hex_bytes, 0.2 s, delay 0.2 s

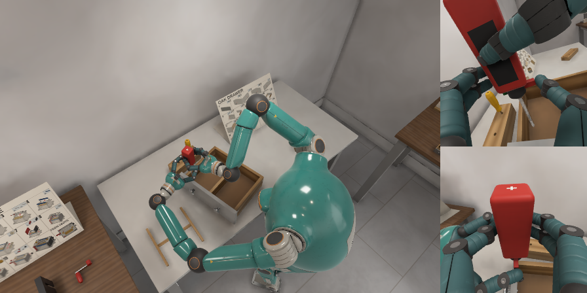R -160 1059 734, -82 23 53, 54 -1 84, 35, tips 0 -26 144, 12 26 146, -12 26 146. L -161 1108 731, 54 0 84, 76 42 -49, 62, tips 0 40 145, 12 -40 147, -12 -39 147. Base. Camera 1403, -1 80 60, 100 2 0

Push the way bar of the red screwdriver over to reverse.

800800800800800800D6C8008008008008008008008008008007E57FE800800800C078007BE7F78008437FC80083D7F7800800800
